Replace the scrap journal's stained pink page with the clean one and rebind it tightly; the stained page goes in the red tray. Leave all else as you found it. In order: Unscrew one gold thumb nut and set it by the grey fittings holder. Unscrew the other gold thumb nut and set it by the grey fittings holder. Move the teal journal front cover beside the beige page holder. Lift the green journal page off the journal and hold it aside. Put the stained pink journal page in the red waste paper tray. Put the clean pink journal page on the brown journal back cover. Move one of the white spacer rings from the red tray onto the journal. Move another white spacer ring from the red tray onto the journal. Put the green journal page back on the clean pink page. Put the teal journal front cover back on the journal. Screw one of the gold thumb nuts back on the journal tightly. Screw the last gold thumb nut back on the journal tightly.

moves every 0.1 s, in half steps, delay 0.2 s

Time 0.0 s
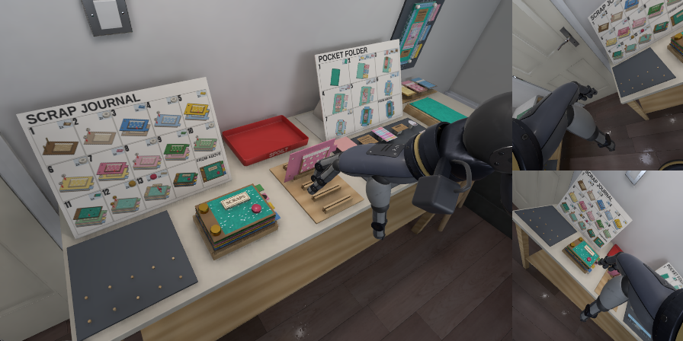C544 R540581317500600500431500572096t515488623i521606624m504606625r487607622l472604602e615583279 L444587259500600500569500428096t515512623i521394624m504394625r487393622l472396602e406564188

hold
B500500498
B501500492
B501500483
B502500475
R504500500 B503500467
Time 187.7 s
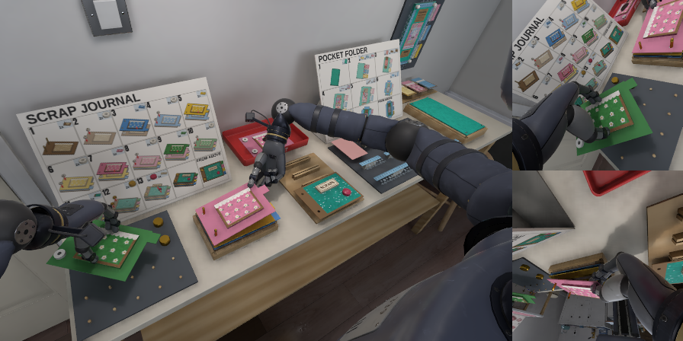C544 R505631373453512413521598502000t515540624i524551625m506553624r490542556l478541551e593591376 L430625326500600500492500400057t514489625i524419626m507415625r490457556l478459551e421578222

R502500500t499500500i500499500m500499500
Rt500499500i500502500m500502500
Rt500498500i500503500m500503500
Rt500497500i500504500m500504500
Ri500504500m500503500
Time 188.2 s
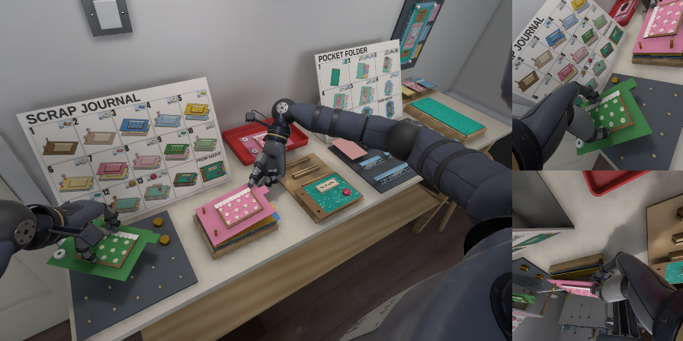C544 R505631373453512413521598502001t514537624i524553626m506555625r490542556l478541551e593591376 L430625326500600500492500400057t514489625i524419626m507415625r490457556l478459551e421578222

Rt500499500
hold
hold
hold
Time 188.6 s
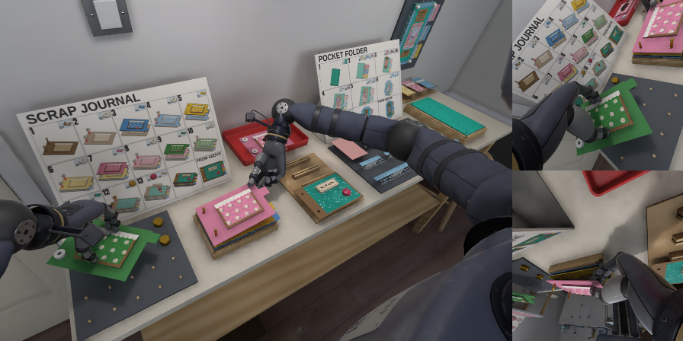C544 R505631373453512413521598502007t514535624i524557626m506558625r490542556l478541551e593591376 L430625326500600500492500400057t514489625i524419626m507415625r490457556l478459551e421578222

R506500501
R514498504
R526500505
R534504506
R539508507
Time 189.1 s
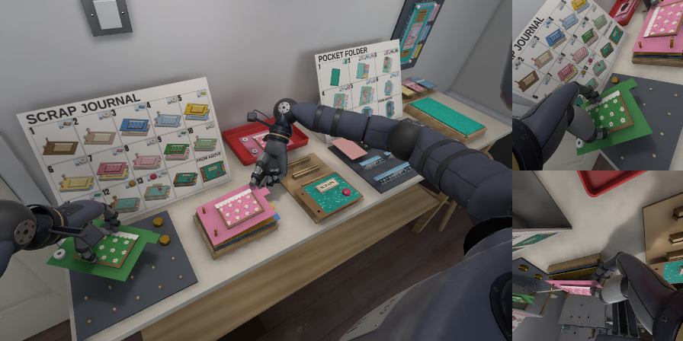C544 R508631374453512413521598502007t514535624i524557626m506558625r490542556l478541551e596591376 L430625326500600500492500400057t514489625i524419626m507415625r490457556l478459551e421578222

R539512507
R537512509
R538508517500498500500
R536494522504494502500i500502500r500499502l500499501
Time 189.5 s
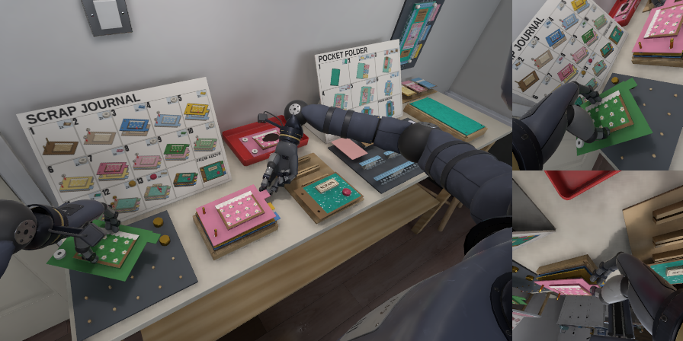C544 R516633376452512413521598502007t514535624i524557626m506558625r490542556l478541551e603592375 L430625326500600500492500400057t514489625i524419626m507415625r490457556l478459551e421578222

R531478530511486507500t501499500m500501500r500497503l500499504
R520464531521478511500i500502500r500498506l500499503
R513456530528470516500r500499504l501499505
R507452527532466518500r500500503
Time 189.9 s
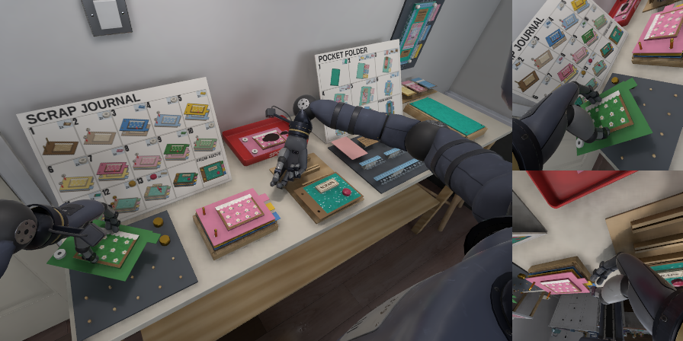C544 R523629381460517410516598512009t515535624i524558626m506559625r490540559l478540554e605589376 L430625326500600500492500400057t514489625i524419626m507415625r490457556l478459551e421578222

R505450527532464518500r500500502l500500503e491460509
R503458523528470516500r500500502l500500502e493460509
R502470516521478511500r500500502l500500502e498474504
R503482508513486506500r500500502
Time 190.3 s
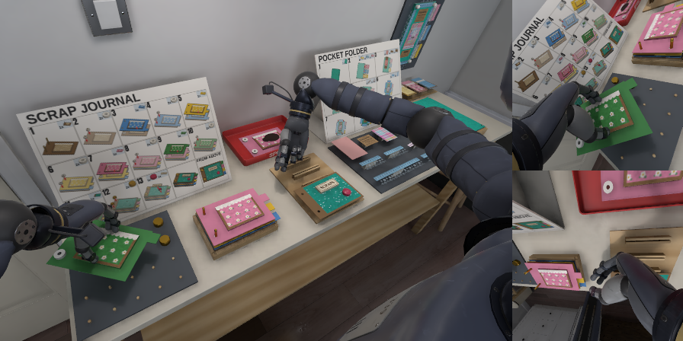C544 R525620387479534408498594535009t515535624i524559626m506559625r490540563l478540558e603581378 L430625326500600500492500400057t514489625i524419626m507415625r490457556l478459551e421578222

Rr500500502
R500498500l501499501
hold
hold
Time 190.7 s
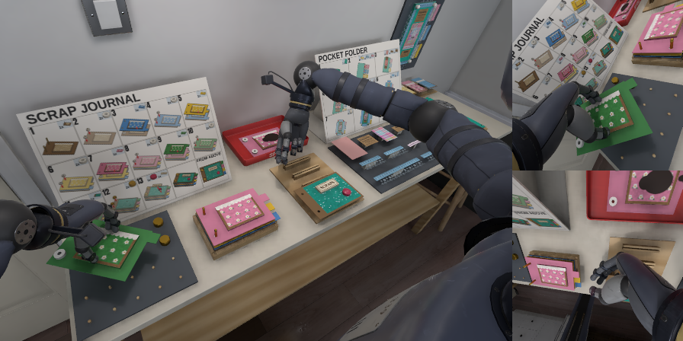C544 R525618388484539409493591540009t515535624i524559626m506559625r490540566l479539560e603579378 L430625326500600500492500400057t514489625i524419626m507415625r490457556l478459551e421578222

Rt500498500i500503500
Rt499489502i499514503m500493493
Rt499473503i496530503m499483476
Rt500461500i494539499m500485461
Rt501464496i494532495m500493460
Ri494518495m501500476
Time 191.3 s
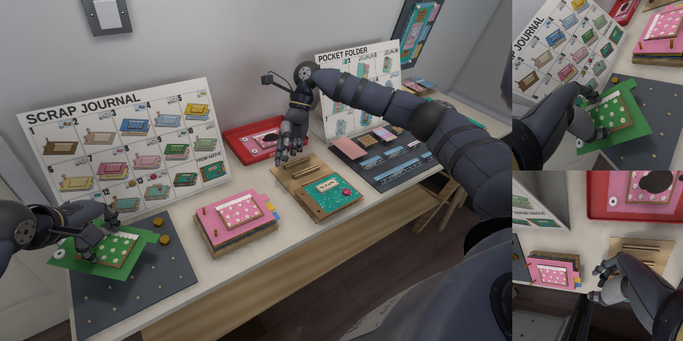C544 R525618388484539409493591540040t514510627i521588629m505543601r490540566l479539560e603579378 L430625326500600500492500400057t514489625i524419626m507415625r490457556l478459551e421578222

Rm501500491
Rm501501496
hold
Rm500501498
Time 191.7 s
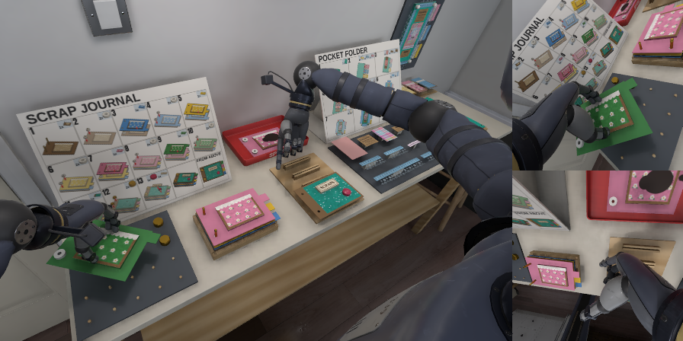C544 R525618388484539409493591540071t515488623i515605624m506543575r490540566l479539560e603579378 L430625326500600500492500400057t514489625i524419626m507415625r490457556l478459551e421578222

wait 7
R500500502t500502501i500499500
R497500506504496502500t500515502i500491502
R495502509509490505500t500517500i500488502
R490504517517482510500i500490500
R487508525523476513500t500508493
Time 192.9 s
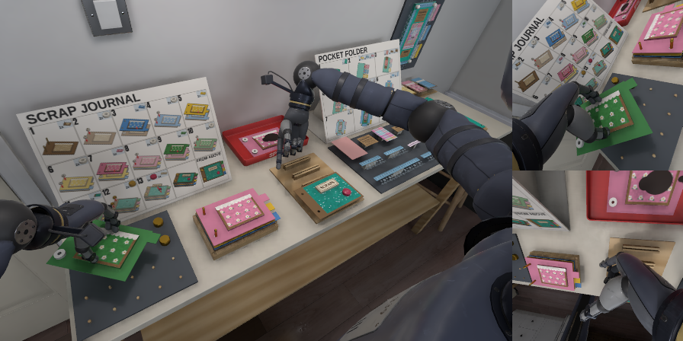C544 R525618389485540410492590542060t515496625i515597626m506544574r490540566l479539560e602579378 L430625326500600500492500400057t514489625i524419626m507415625r490457556l478459551e421578222

R482508530528470516500t501510487
R482508532532466518500t501510485i500494489
R482510534534466518500t501511488i500489483
R482510534534466518500t501511494i501490484
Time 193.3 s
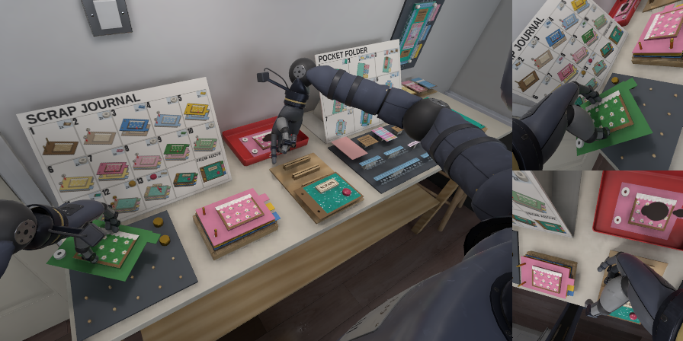C544 R522621395498555417473580554040t516512615i515590625m506544574r490540566l479539560e598578378 L430625326500600500492500400057t514489625i524419626m507415625r490457556l478459551e421578222

R482510534534464518500i501491491
R482510534534464518500t500502499i500498499
R482512532534466518500t500501499i500499501m500500499l500500499
R484512532532466518500t500498500i501496499m500499500l500501500
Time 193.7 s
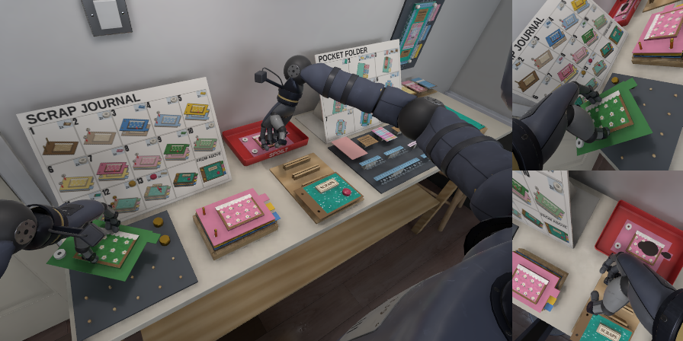C544 R519623403509574434448560561021t517523607i516575608m506544574r490540566l479539560e596578378 L430625326500600500492500400057t514489625i524419626m507415625r490457556l478459551e421578222

R486512533532466518500t500501500i501494498m500499500e506502501
R484512532534466518500m500500501
R484512532534464518500t500503499i500496498m500501499l500500499
R486512533534464518500t500501500i500499500m500501500l500499500
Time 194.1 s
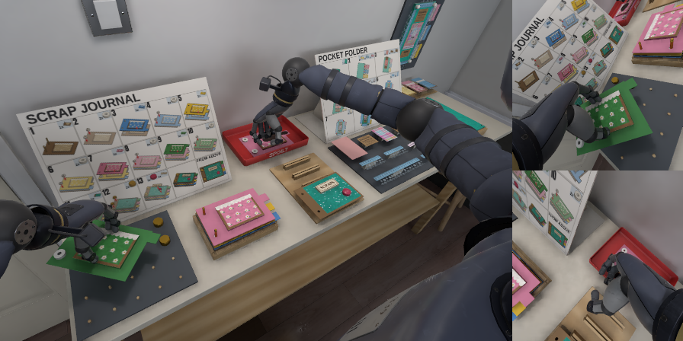C544 R515627411512589456426538556019t517523606i517571608m506543574r490540566l479540560e597579378 L430625326500600500492500400057t514489625i524419626m507415625r490457556l478459551e421578223

R486512533532466518500t500502499i500497499m500500499l500500499
R486514531532466518500t500500501i500501501m500500501l500500501
R486518531528470517500
R488522529524474515500
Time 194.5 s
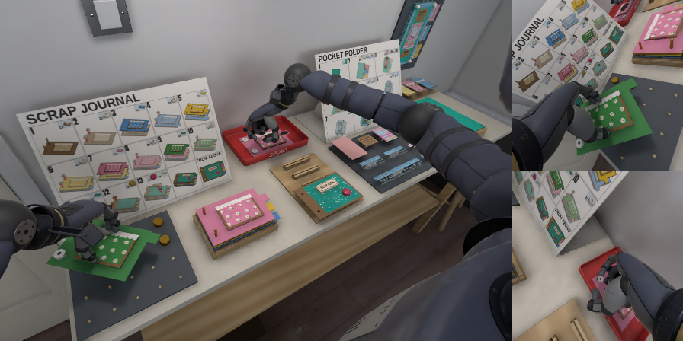C544 R512630419508598482410515541016t517525606i517568607m506544574r490540566l479539559e598582378 L430625326500600500492500400057t514489625i524419626m507415625r490457556l478459551e421578222

R489526527517482510500
R487528523509490505500
R490524515l500500499
R495516507502500500500
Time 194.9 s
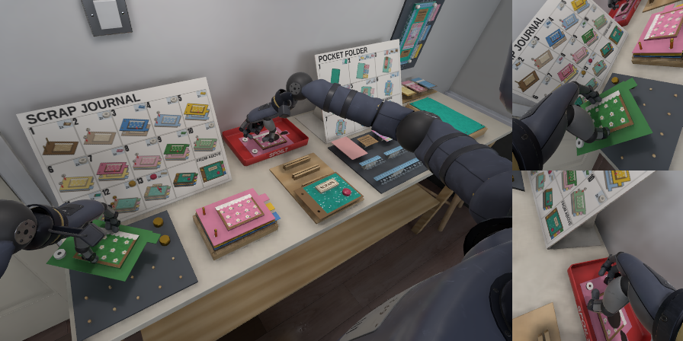C544 R509635426501600498403501526017t517525607i517570607m506544575r490540566l478539560e596587377 L430625326500600500492500400057t514489625i524419626m507415625r490457556l478459551e421578222

R498506504
hold
hold
R502508500
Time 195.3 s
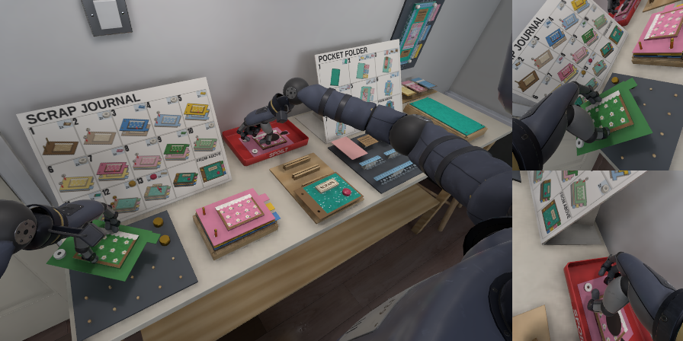C544 R508638427500600500403500525017t517525607i517570607m506544575r490540566l478539559e595588377 L430625326500600500492500400057t514489625i524419626m507415625r490457556l478459551e421578222

R502518500
R502530500
R502538498
R504540498e500512496
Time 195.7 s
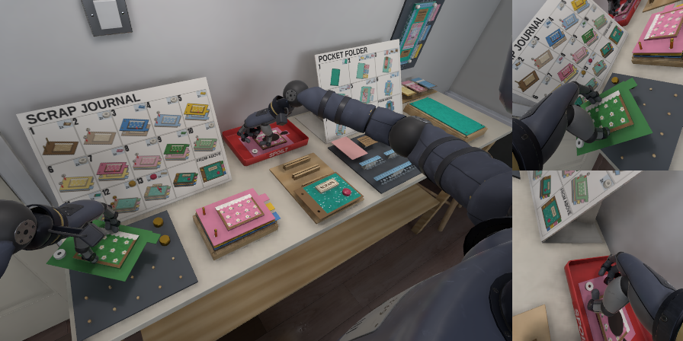C544 R508641427500600500403500525017t517525607i517570607m506544575r490540566l478539559e594589376 L430625326500600500492500400057t514489625i524419626m507415625r490457556l478459551e421578222

R502530500
R502518500
R500510500
R500504500
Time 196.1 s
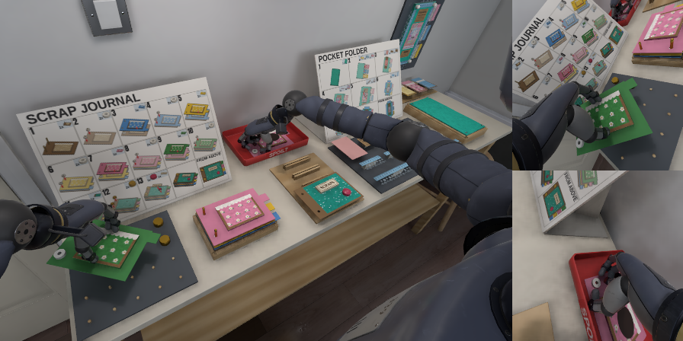C544 R508648427500600500403500525017t517525607i517570607m506544575r490540566l478539559e594592375 L430625326500600500492500400057t514489625i524419626m507415625r490457556l478459551e421578222

hold
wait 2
Rt501505499i501495500
hold
Ri500495500
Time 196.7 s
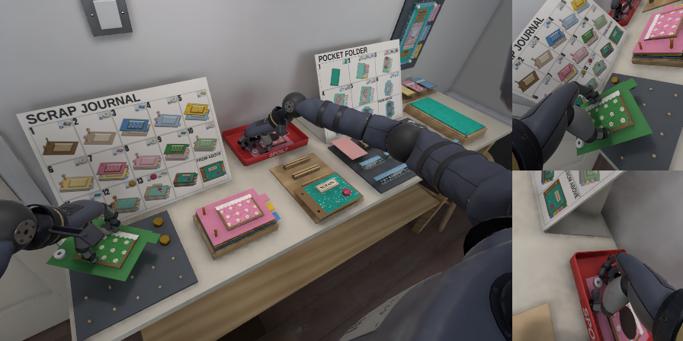C544 R508648427500600500403500525017t517525607i517570607m506544575r490540566l478539559e594592375 L430625326500600500492500400057t514489625i524419626m507415625r490457556l478459551e421578222

Rt500502500i500495500
Ri500495500
Rt500501500i501495500
Rt500499500i500499500
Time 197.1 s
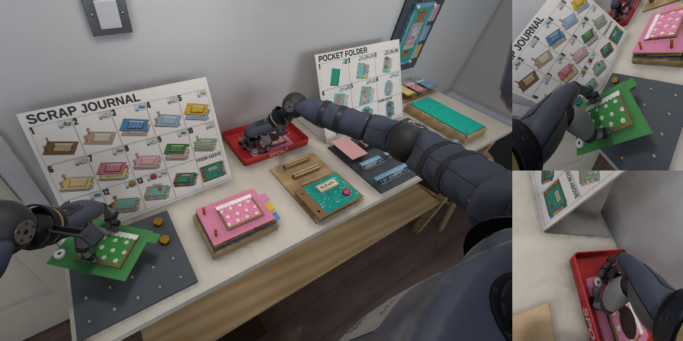C544 R508648427500600500403500525009t518530606i518563608m506544575r490540566l478539559e594592375 L430625326500600500492500400057t514489625i524419626m507415625r490457556l478459551e421578222

Rt500501499i500498499m500500499r500500499
Rt500503499i500498498m500500497r500500497l501500497
hold
Rt501504499i501496499m500500497r500500497
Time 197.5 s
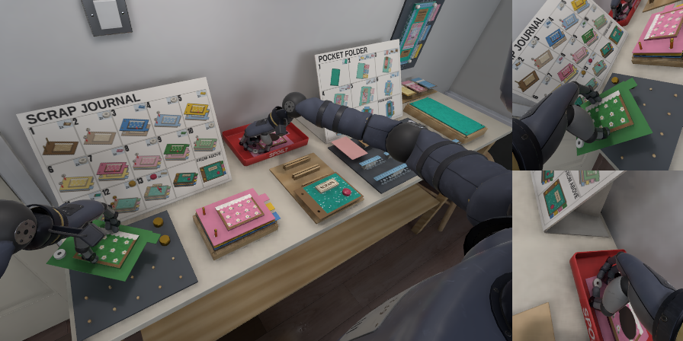C544 R508648427500600500403500525008t517529606i518561608m506544574r490540565l478539559e594592375 L430625326500600500492500400057t514489625i524419626m507415625r490457556l478459551e421578222

Rm500500497r500500497l501500498
R500498500m500500497l500500498
R500496500t500502499m500500497r500500497l500500498
R500488498i500495498m500500497l500501498
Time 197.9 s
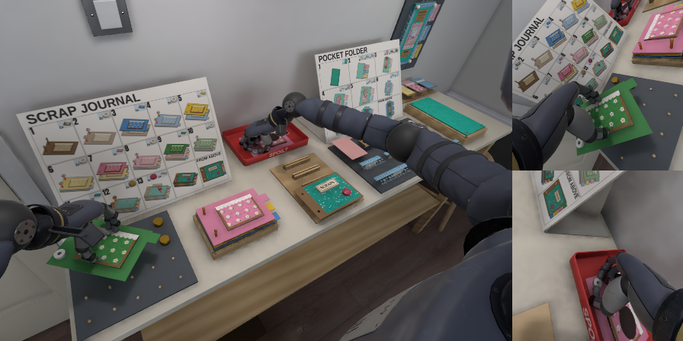C544 R508648427500600500403500525006t518531606i518561608m506544570r490540561l479539556e594592375 L430625326500600500492500400057t514489625i524419626m507415625r490457556l478459551e421578222

R503478494
R506464487m500500497r500501499l500501498
R509454475t499501499i500497498l500501499
R509450455m500501500r500502500
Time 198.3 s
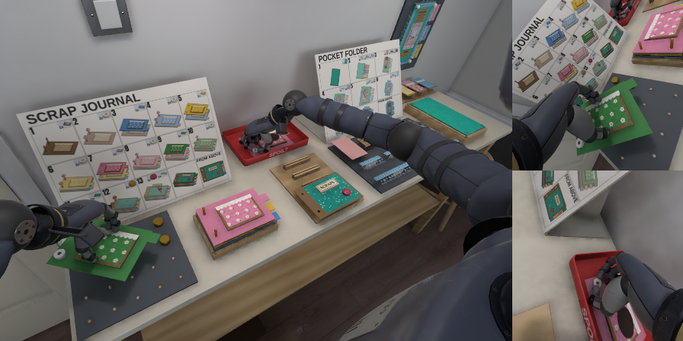C544 R508645426500600500403500525006t518531607i518561608m506544567r490540559l479540553e596590376 L430625326500600500492500400057t514489625i524419626m507415625r490457556l478459551e421578222

R510456435m500500502l500500501
R508464416r500501501e552482500
R508474404i501497499l501499502e549486498
R506478398i501496499l501500501e541490497
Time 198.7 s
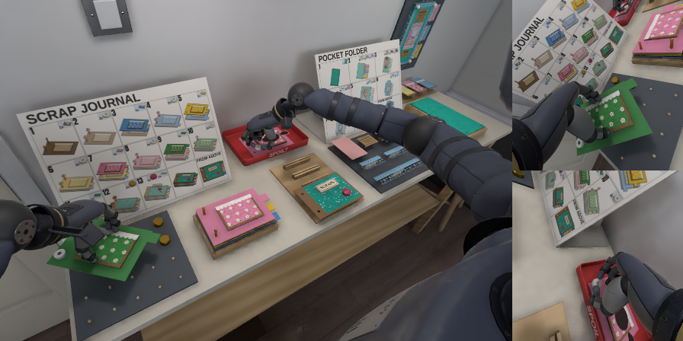C544 R510635415500600500403500526007t518531607i518561608m506544567r490542559l478541553e607586376 L430625326500600500492500400057t514489625i524419626m507415625r490457556l478459551e421578222

R505482396t500502498m500500499e533492496
R496482397t500504498i501495498r499500499l500500499
R486486400m500500498r499501498l500500498
R474492402
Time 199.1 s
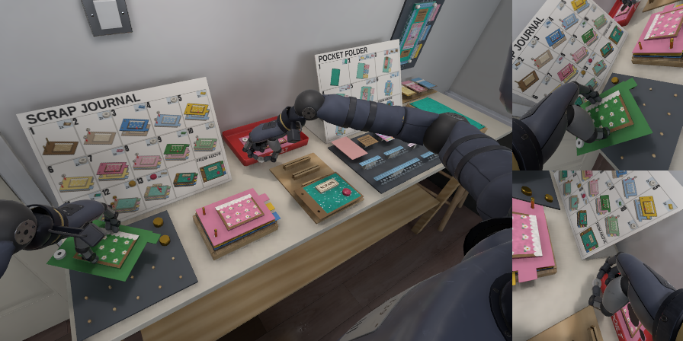C544 R512630394500600500403500526006t518531607i518561608m506544567r490542560l479541554e614584376 L430625326500600500492500400057t514489625i524419626m507415625r490457556l478459551e421578223

R459496406
R449498409
R442500410
R442500410t500502498i500496498e425504503
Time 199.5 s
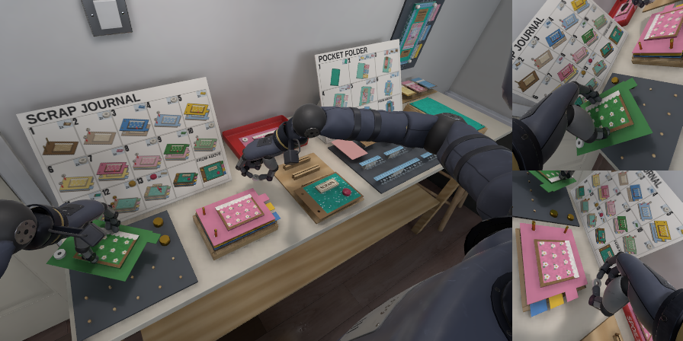C544 R505629373500600500403500526006t518531607i518561608m506544565r490542558l479541552e606586376 L430625326500600500492500400057t514489625i524419626m507415625r490457556l478459551e421578223

R442500410m500500501r500499501l500500501
R444498415t500502499m500500502l500500502
R449500423r500499502
R461500441m500500502
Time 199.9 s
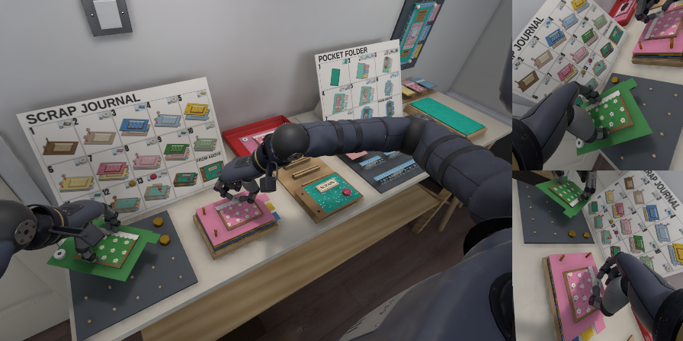C544 R493629354500600500403500525006t518531607i518561608m506544566r490542558l478541553e589588376 L430625326500600500492500400057t514489625i524419626m507415625r490457556l478459551e421578223

R475500459
R487500476
hold
hold
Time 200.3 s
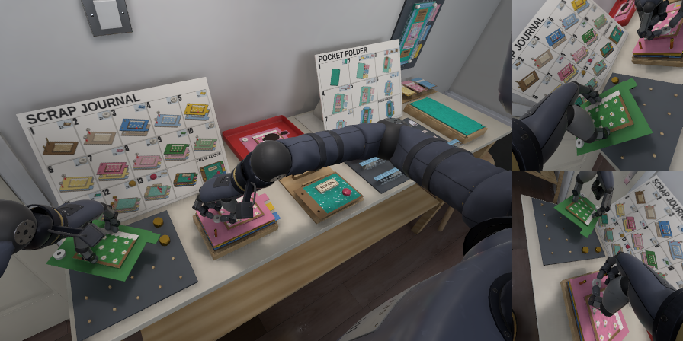C544 R485629343501600500403501526006t518531607i518561608m506544568r490541560l478541554e580589374 L430625326500600500492500400057t514489625i524419626m507415625r490457556l478459551e421578223

hold
R500500496
R501502492
R501506488
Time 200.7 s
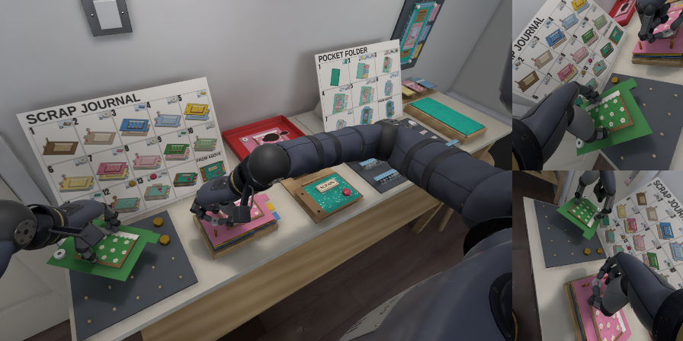C544 R485629342500600500403500526006t518531607i518561608m506544568r490541560l478541554e579590374 L430625326500600500492500400057t514489625i524419626m507415625r490457556l478459551e421578223

R501508488
R501508490
R501506492
R500508496
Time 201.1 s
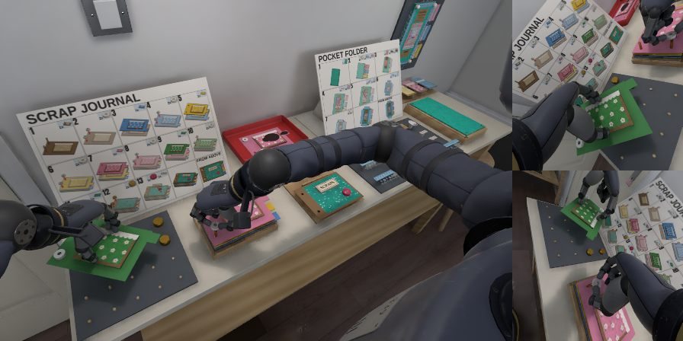C544 R485630339500600500403500525006t518531607i518561608m506544568r490541560l478541554e579591373 L430625326500600500492500400057t514489625i524419626m507415625r490457556l478459551e421578222

R500512498
R502518500
R502522500
R500522502
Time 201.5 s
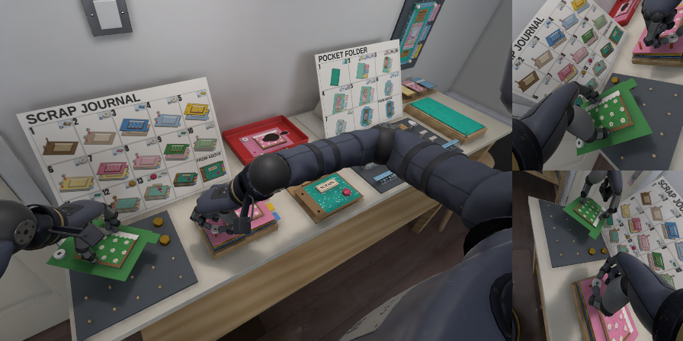C544 R485633339500600500403500525006t518531607i518561608m506544568r490541560l478541554e579592373 L430625326500600500492500400057t514489625i524419626m507415625r490457556l478459551e421578222

R500520500
R500514500
R500508500
hold
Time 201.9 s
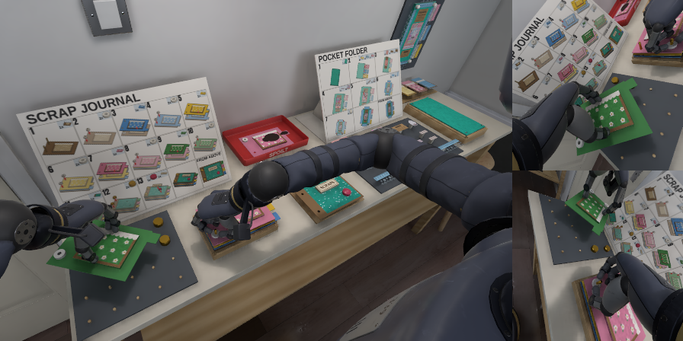C544 R485637339500600500403500525006t518531607i518561608m506544568r490541560l478541554e579595372 L430625326500600500492500400057t514489625i524419626m507415625r490457556l478459551e421578222

hold
hold
hold
hold
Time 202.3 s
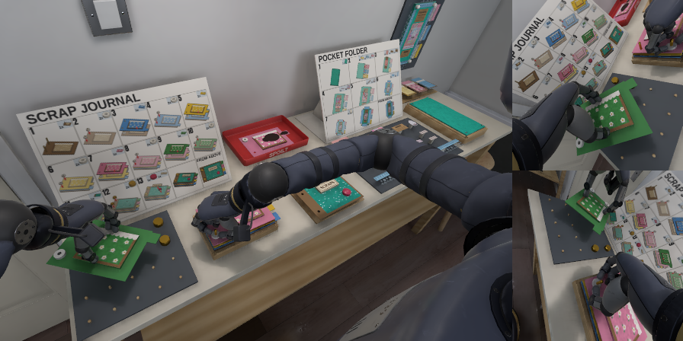C544 R485637339500600500403500525006t518531607i518561608m506544568r490541560l478541554e579595372 L430625326500600500492500400057t514489625i524419626m507415625r490457556l478459551e421578222

Rt500501499i500498499
Rt499500500i500499500
Rt500498500i500502500
Rt500497500i500503500
Rt500495501i499504500
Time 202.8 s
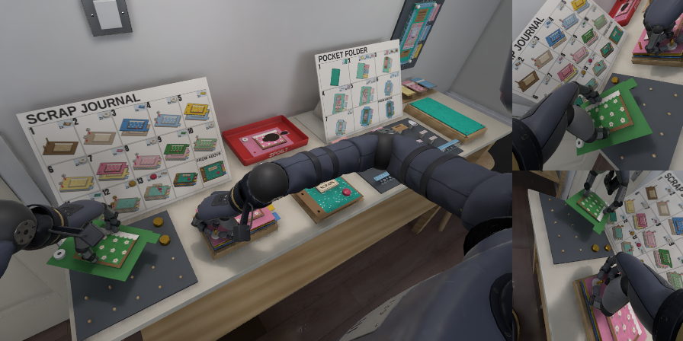C544 R485637339500600500403500525007t518531607i518562608m506544568r490541560l478541554e579595372 L430625326500600500492500400057t514489625i524419626m507415625r490457556l478459551e421578222

Rt500494501i499507500m500500502r500500502l500500501
Rt499496500m500500504r500499503l501499503
Rm500500505r500498503l501499504
Rr500499503l501499503
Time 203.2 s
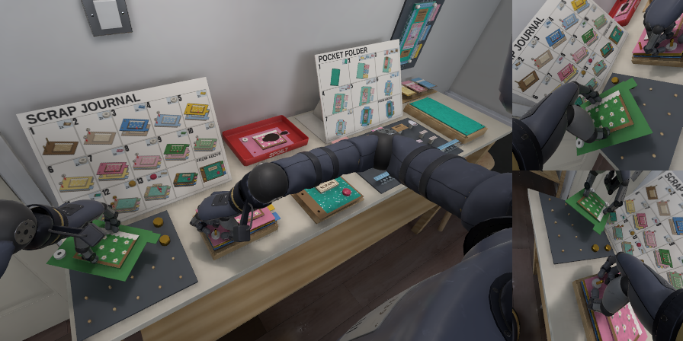C544 R485637339500600500403500525017t517524607i517568608m506544570r490541562l478540556e579595372 L430625326500600500492500400057t514489625i524419626m507415625r490457556l478459551e421578223

Rm500500502l500500502
Rm500500501r500500502
Rm500500501r500500502l500500501
R500494500
R500488500
R502480502
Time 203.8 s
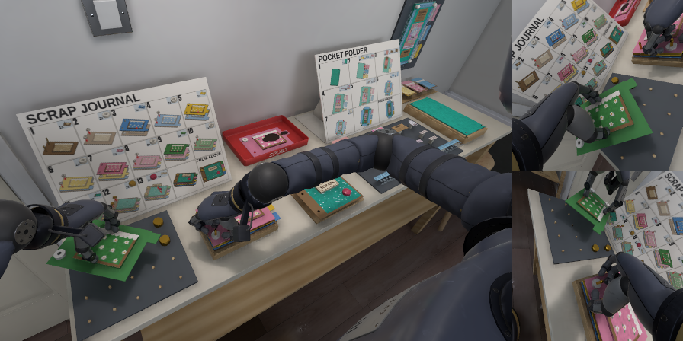C544 R485637339500600500403500525018t517524607i517570608m506544574r490540566l478539559e579595372 L430625326500600500492500400057t514489625i524419626m507415625r490457556l478459551e421578223

R503472504
R510466517500502500500e513474512
R520468535500504500500
R532476556500506500500
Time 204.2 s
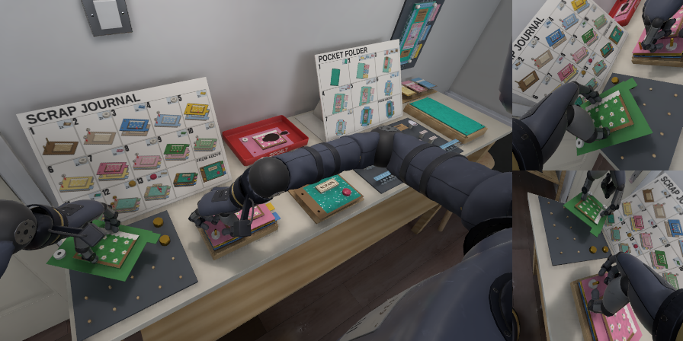C544 R485632340500600500403500525018t517524607i517570608m506544574r490540566l478539559e580591374 L430625326500600500492500400057t514489625i524419626m507415625r490457556l478459551e421578222

R541486575500508500500
R548492588500508500500
R549496593500510500500
R551498593500510500500
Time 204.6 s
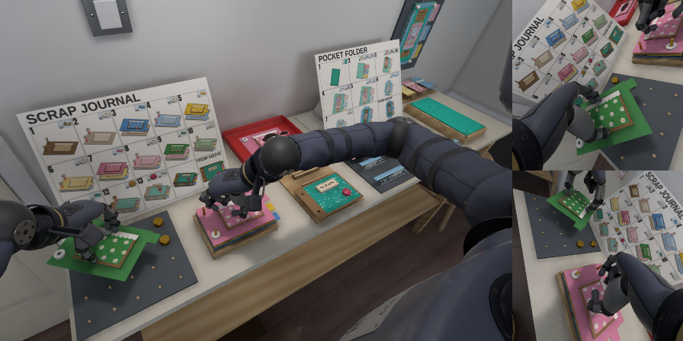C544 R493628353500600500405500530018t517524607i517570608m506544574r490540566l478539559e593588376 L430625326500600500492500400057t514489625i524419626m507415625r490457556l478459551e421578222

R551498595500510500500e568482502
R549498595500510500500
R543498596500510500500
R531502596500510500500
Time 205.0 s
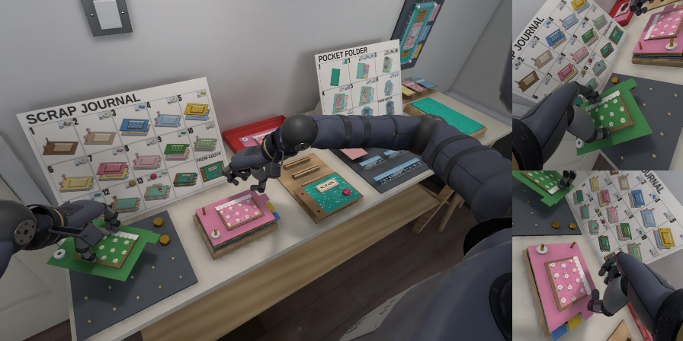C544 R503627373500600500407500537018t517524607i517570608m506544574r490540566l478539559e607585377 L430625326500600500492500400057t514489625i524419626m507415625r490457556l478459551e421578222

R518504599500510500500
R504506599500510500500
R490506602502510500500
R482508603502510500500
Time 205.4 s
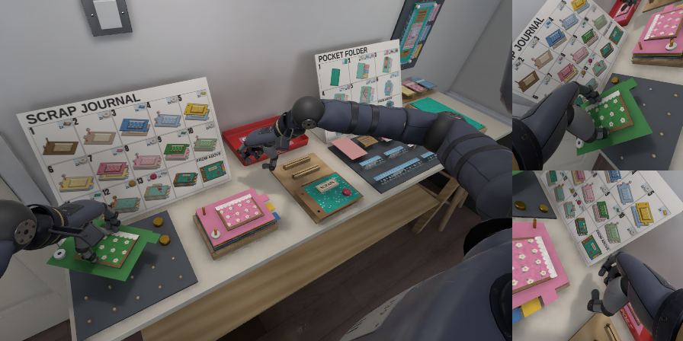C544 R509628394500600499410500544018t517524607i517570608m506544574r490540566l478539559e610585376 L430625326500600500492500400057t514489625i524419626m507415625r490457556l478459551e421578222

R481508605502510500500e451492506
R481510605500510500500
R481508605502510500500
R480512596502510500500
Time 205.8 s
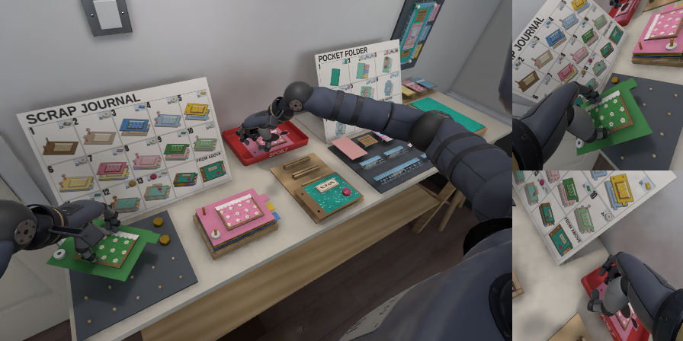C544 R506630417500600499413500550018t517524607i517570608m506544574r490540566l478539559e600584377 L430625326500600500492500400057t514489625i524419626m507415625r490457556l478459551e421578222

R479514588502508500500
R481520570502506500500
R486524551502504500500
R488524531
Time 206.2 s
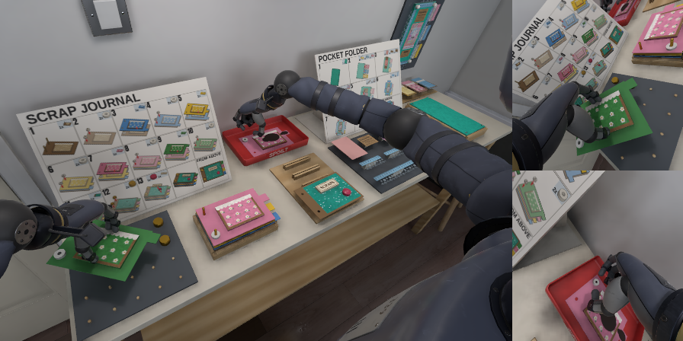C544 R502633436500600499417501555018t517524607i517570608m506544574r490540566l478539559e584584376 L430625326500600500492500400057t514489625i524419626m507415625r490457556l478459551e421578222

R492518517
R495512507
hold
hold
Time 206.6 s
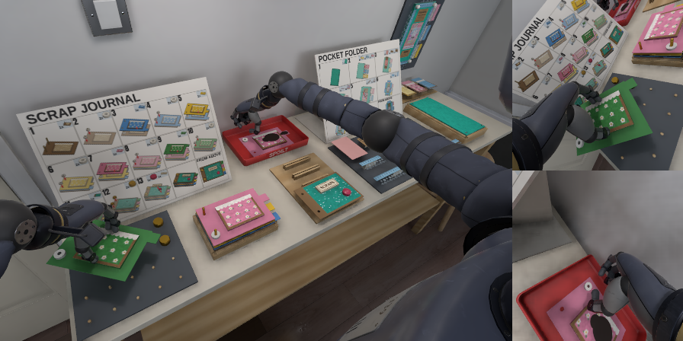C544 R499637443500600499417500556018t517524607i517570608m506544574r490540566l478539559e575584374 L430625326500600500492500400057t514489625i524419626m507415625r490457556l478459551e421578223

hold
R500506500
R500516500
R500530498
